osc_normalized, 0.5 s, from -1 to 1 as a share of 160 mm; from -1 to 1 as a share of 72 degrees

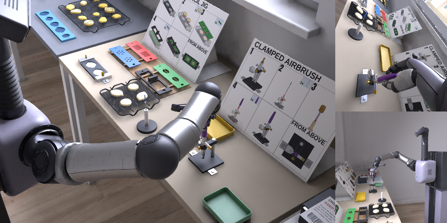R 514 -220 154, -1 -1 -100, 81 59 -1, 15, tips 12 26 104, 19 54 105, 4 54 105, -8 36 47. Base. Camera -240 -892 972, 53 59 -61, 74 -68 -1

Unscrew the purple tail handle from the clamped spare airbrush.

[-0.001, 0.003, 0.004, -0.003, 0.002, -0.708, 0.61, 0.000, -0.011, 0.001, 0.000, 0.000, 0.000, 0.006, 0.000, 0.000, 0.000, -0.011, 0.047, 0.001, 0.000, 0.001]
